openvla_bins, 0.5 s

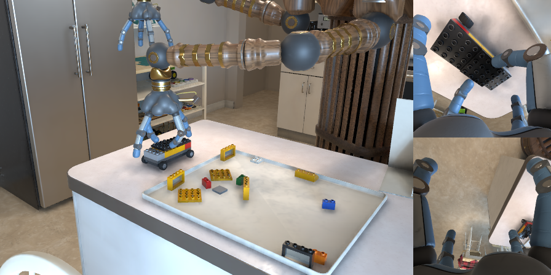R -258 -391 1649, -1 94 35, 37 33 -87, 195, tips 0 -110 179, 109 0 179, 0 109 179, -109 0 179. L -139 18 1270, 1 94 33, 77 20 -60, 55, tips 0 37 169, 119 0 176, 1 -38 169, -118 0 175. Base. Camera 1439, 1 -94 -35

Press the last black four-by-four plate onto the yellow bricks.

128 128 128 128 128 128 255 128 128 128 128 128 128 128 128 128 128 128 128 130 123 126 130 127 131 40 128 117 122 150 128 114 127 140 123 106 128 114 128 128 128
